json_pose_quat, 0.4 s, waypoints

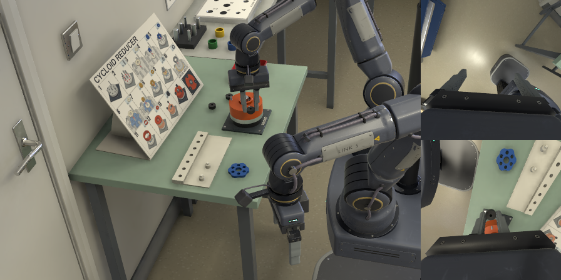R 425 -84 134, 0 0 -100, 93 38 0, 23. L 202 461 200, 0 0 -100, 47 -88 0, 110. Base. Camera -10 1367 1186, 29 -74 -61, -95 -30 -9
{"right": {"position": [0.425, -0.084, 0.134], "rotation": [0.001, -0.557, -0.830, 0.001], "gripper": 0.023}, "left": {"position": [0.202, 0.461, 0.200], "rotation": [0.002, 0.970, 0.244, 0.001], "gripper": 0.110}, "base": [0.000, 0.000, 0.000]}

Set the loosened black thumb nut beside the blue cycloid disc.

{"right": {"position": [0.416, -0.059, 0.133], "rotation": [0.002, -0.733, -0.680, 0.000], "gripper": 0.012}}
